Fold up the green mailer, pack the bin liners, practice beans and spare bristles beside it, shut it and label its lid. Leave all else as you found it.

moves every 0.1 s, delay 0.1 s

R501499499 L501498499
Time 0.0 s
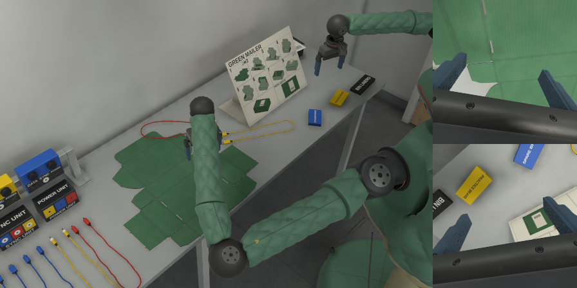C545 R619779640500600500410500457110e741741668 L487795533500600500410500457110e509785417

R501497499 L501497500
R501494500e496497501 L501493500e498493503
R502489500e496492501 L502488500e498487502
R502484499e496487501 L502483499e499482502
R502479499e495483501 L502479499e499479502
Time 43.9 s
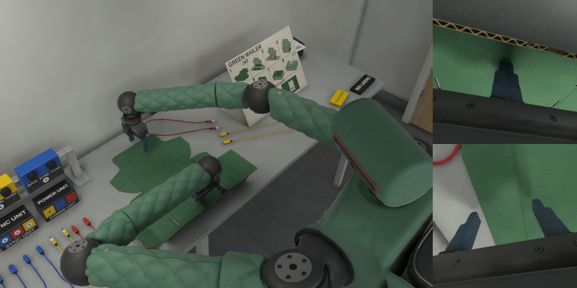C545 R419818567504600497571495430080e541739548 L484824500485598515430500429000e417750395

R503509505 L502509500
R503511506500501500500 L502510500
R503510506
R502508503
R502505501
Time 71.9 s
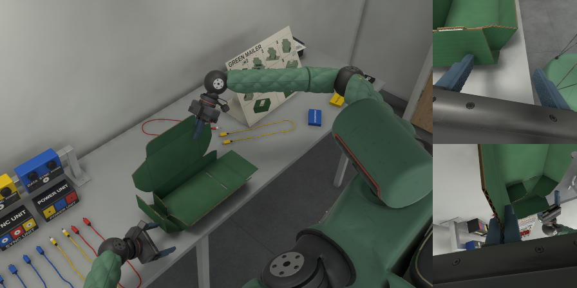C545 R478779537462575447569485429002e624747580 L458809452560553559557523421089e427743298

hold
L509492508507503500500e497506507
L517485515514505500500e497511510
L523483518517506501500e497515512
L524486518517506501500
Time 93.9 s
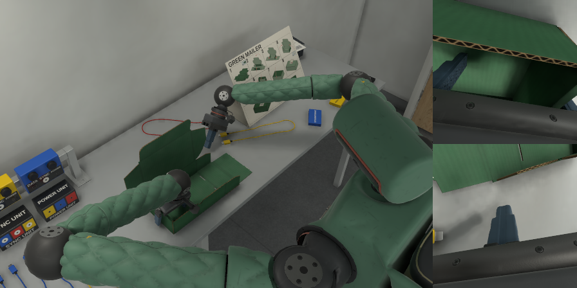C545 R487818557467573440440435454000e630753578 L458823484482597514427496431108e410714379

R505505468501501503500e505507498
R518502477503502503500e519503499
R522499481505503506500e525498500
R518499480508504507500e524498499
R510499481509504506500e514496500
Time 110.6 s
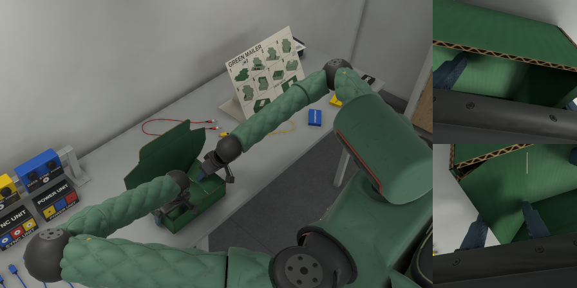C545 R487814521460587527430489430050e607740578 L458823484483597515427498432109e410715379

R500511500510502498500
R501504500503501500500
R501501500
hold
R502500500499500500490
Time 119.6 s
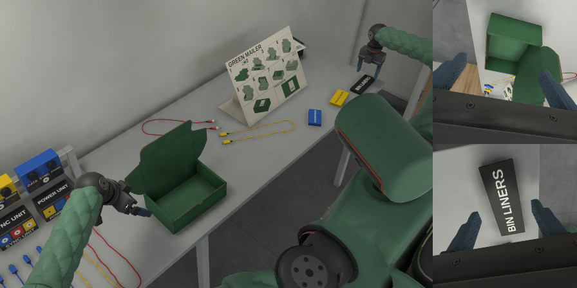C545 R678810677500600500575500434077e707719558 L439772459541582540431500572110e419707312

hold
L499500499
R499497498 L499500498
hold
hold
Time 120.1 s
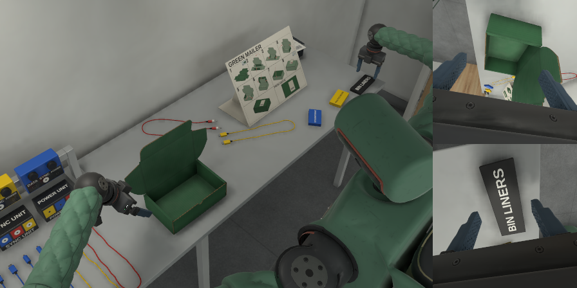C545 R677810677500600500575500434077e707719558 L439773459541582540431500572110e419707312

hold
hold
R497514495
R495530491
R496531493
R499524497
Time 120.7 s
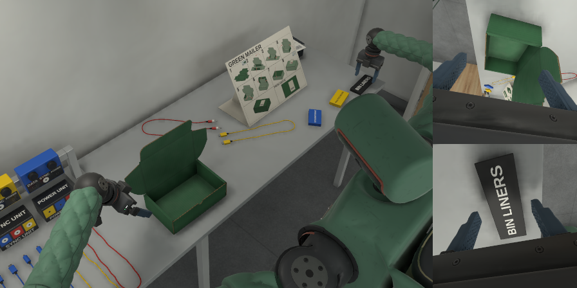C545 R676820675501600500575500434077e706721559 L438773459541582540431500572110e419707312

R500513498
hold
R500497498
hold
hold
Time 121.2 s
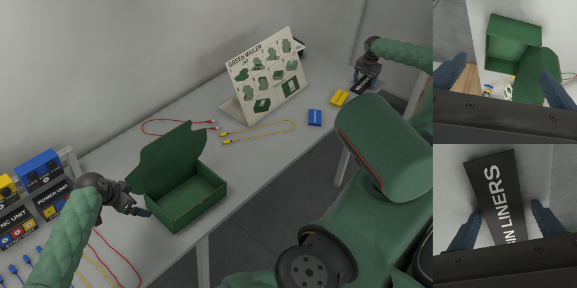C545 R676824675500600500575500434077e705722560 L439773459541582540431500572110e419707312

hold
R500498499500500500497
hold
hold
R500497498500500500497
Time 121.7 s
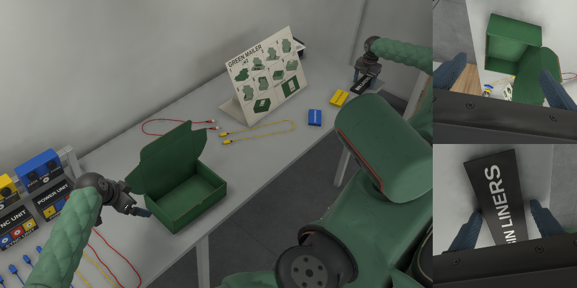C545 R676824675500600500575500434071e704722560 L439773459541582540431500572110e419707312

hold
R500498499500500500497
R500498499
R500498498501500500497
R500497498
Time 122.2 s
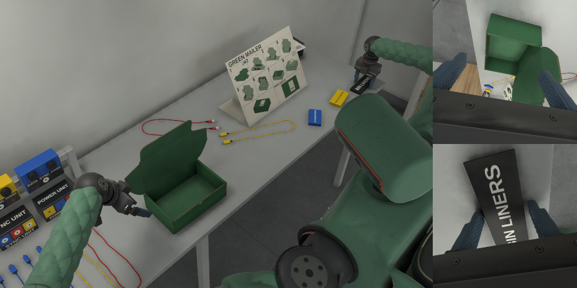C545 R676824675500600500575500434065e705722560 L438773459541582540431500572110e419707312

R500497499500500500497
hold
R499498499500500500497
R500498498
R500498498500500500497
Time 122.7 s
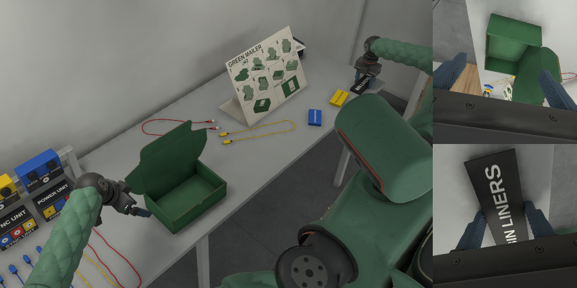C545 R676824675500600500575500434059e705722560 L438773459541582540431500572110e419707312

hold
R500497499500500500497
hold
R500497498500500500497
R500485498e497495502
R500462499
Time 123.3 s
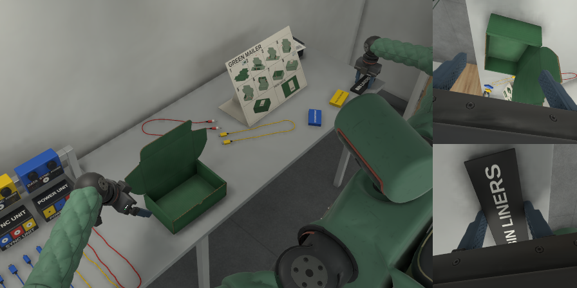C545 R676822675500600500575499434055e705721560 L439773459541582540431500572110e419707312

R500445499501500500497
R501441498
R496446494
R487450487
R477465478
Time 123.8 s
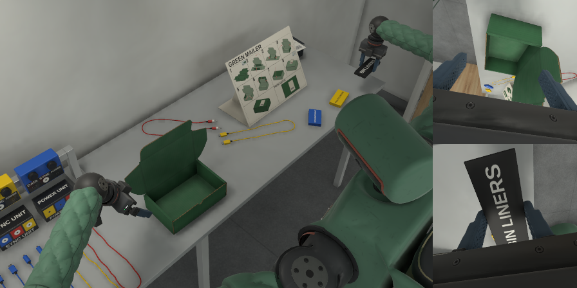C545 R672792672500600501575500434055e714717554 L439773459541582540431500572110e419707312

R467482469
R460494463
R459498461499501500500
R459499462
R459500462
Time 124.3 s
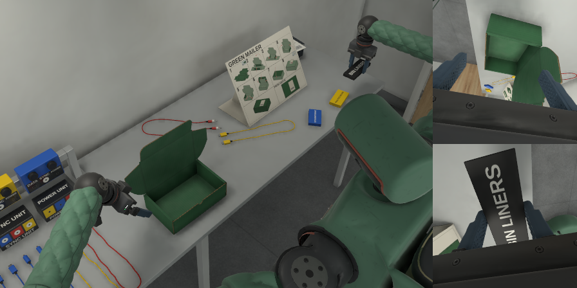C545 R653790655501600500575499434055e720717548 L439773459541582540431500572110e419707312

R459499461
R458499460500501501500
R458499461
R457499461
R459499462499501500500
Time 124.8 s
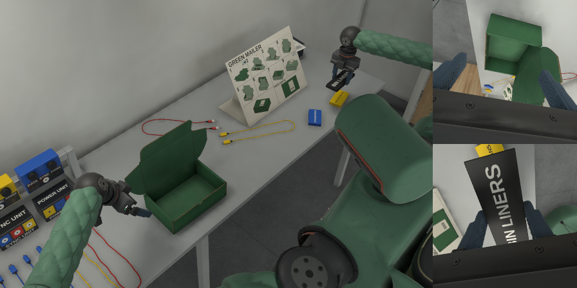C545 R630790635501600501574500433055e721717547 L439773459541582540431500572110e419707312

R458499460
R458499461
R458498461
R460498462
R458499461500501500500e480496516 Le499500505
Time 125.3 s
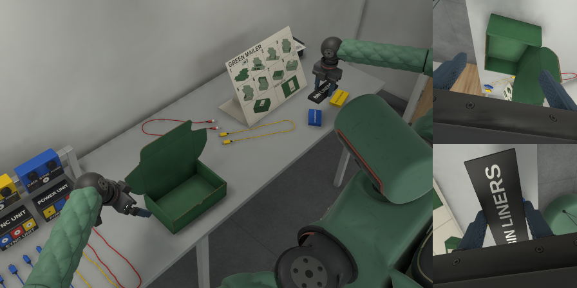C545 R608790614501600500574499432055e716717552 L438773459541582540431500572110e418707312

R458499461e478496518
R459497463e476496518 Le499500505
R460499462
R458497461500501501500
R458498460
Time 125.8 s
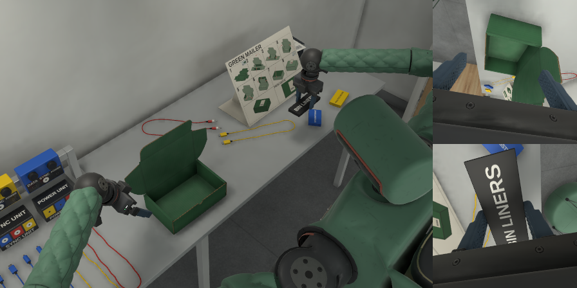C545 R583791592501600501572500431055e705716560 L438773459541582540431500572110e419707312

R460499462
R459498462e460496522
R459499461499501500500e457494522
R459499461
R459498462
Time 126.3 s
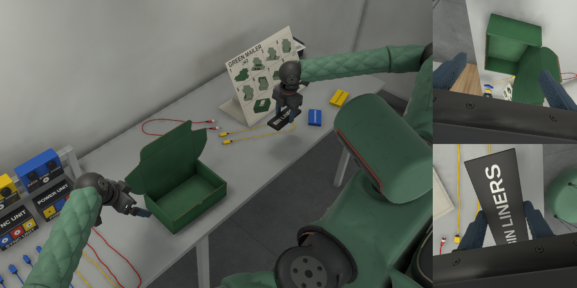C545 R560791572501600500572499430055e687714570 L438773459541582540431500572110e419707312

R459498462
R459499461500501500500e449497519
R461499462e446496517 Le498500507
R459498462e445497515
R461499463e445502512
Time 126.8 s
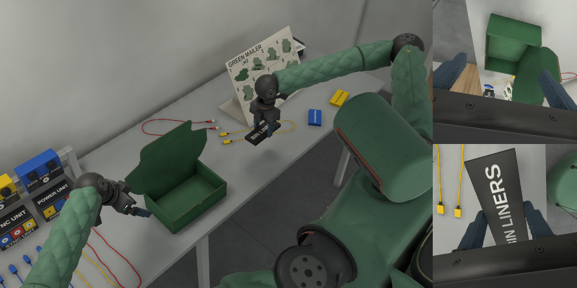C545 R540791554501600500571499429055e661712579 L438774459542582540431500572110e419707312

R459497462500501501500e441497510
R461500463
R461499464
R461499463
R460498462e437501499
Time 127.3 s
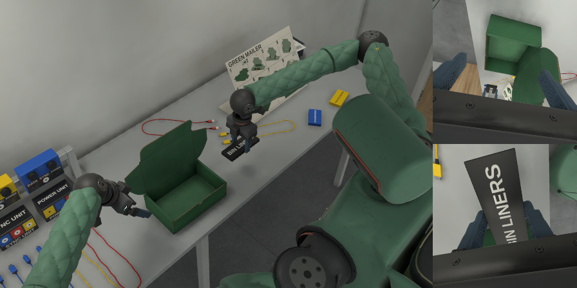C545 R517791534501600500570500429055e631712583 L438773459541582540431500572110e419706312

R461499463500501500500e440501497
R461499463e440503494
R460499463e439503491
R461498463500501501500e442504489
R462499463e444505486 Le497503508
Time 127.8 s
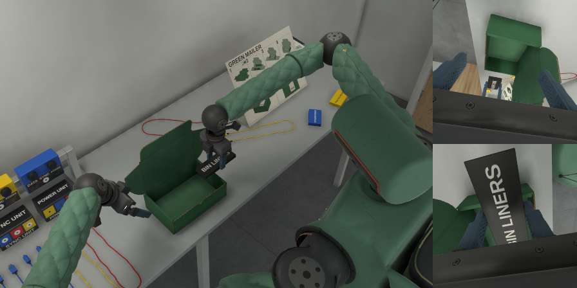C545 R495791514501600501569500428055e600712579 L438773459541582540431500572110e419705312

R461499463e443507483
R462503466e447508482
R463512469e450512481
R473527480e463519484 Le497499508
R485543493e477530489
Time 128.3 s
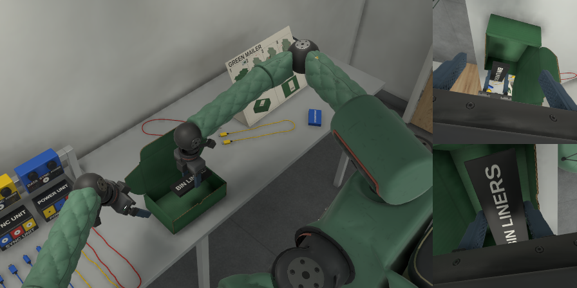C545 R474798497501600501569500427055e574716570 L438773459542582540431500572110e418707312

R494549504499501501500e490532494
R498552507e494534495
R498542505e494527495
R500527501
R501513500
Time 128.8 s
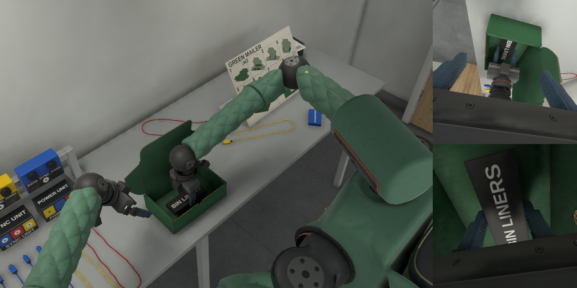C545 R472822499501600500568499427055e571730568 L438773459541582540431500572110e419707312

hold
hold
hold
hold
hold
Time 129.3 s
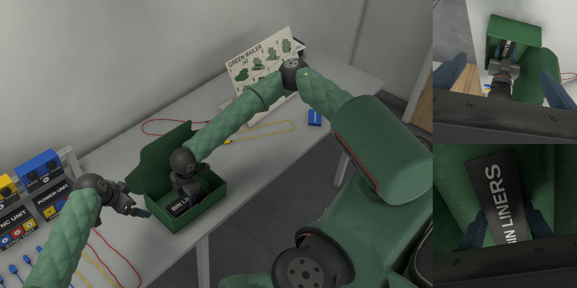C545 R472823499501600500568499427055e571730568 L438773459541582540431500572110e419707312

R503499500
hold
hold
R502498500
hold
R501498500500500500522
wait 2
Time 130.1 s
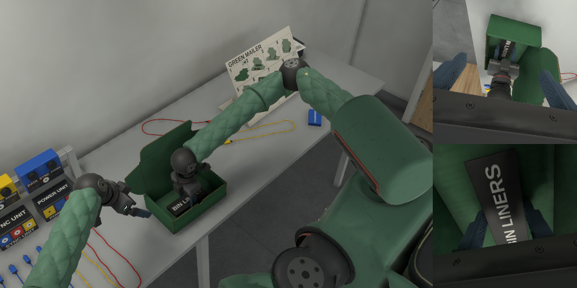C545 R472823499501600500568499427063e571730569 L438773459541582540431500572110e419707312

hold
hold
R503483498
R505460496
R506446495e500473502
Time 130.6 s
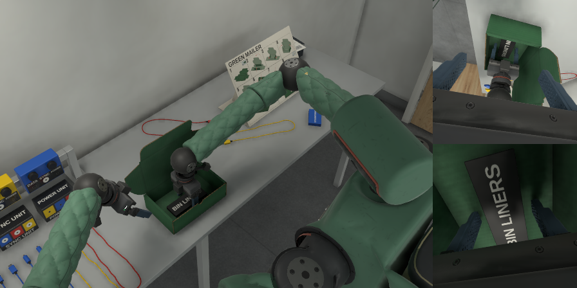C545 R473818498501600500568499427077e572727569 L438773459542582540431500572110e419707312

R507444496e501470501 Le498497506
R513449503
R522460513500499500500
R532474524500498500500
R538489532e542493515
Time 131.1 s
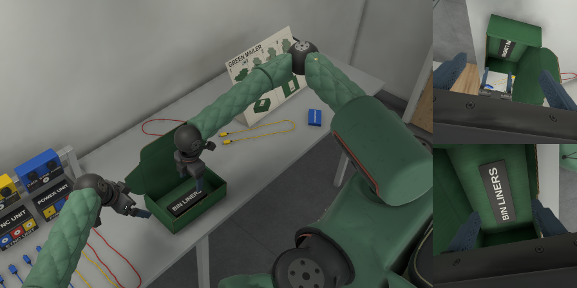C545 R480793501500600500569500428077e584713575 L438773459542582540431500572110e419706312

R541497537500499499500
R541498538500498500500
R541499538500498500500
R541499537500498500500e549501508
R542499537e550499506
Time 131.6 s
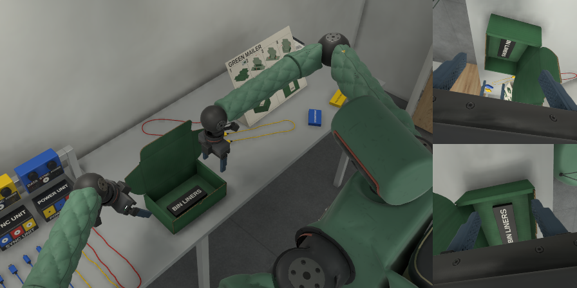C545 R502792521500600500571500430077e613712582 L438773459541582540431500572110e419707312

R541498537500498499500e551500505
R541499538e549501502 Le497498507
R542500538500498500500e552500500
R542499537 Le498504507
R541497538501498500500e548503495
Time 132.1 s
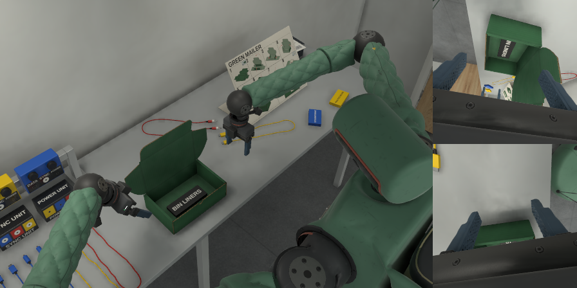C545 R526791543500600500574500432077e644712582 L438773459541582540431500572110e419706312

R541500537e546502494
R541496538500499500500e547498492 Le497500508
R542500538500498500500e545502490
R541501537e541505489 Le498506506
R541497538500498500500
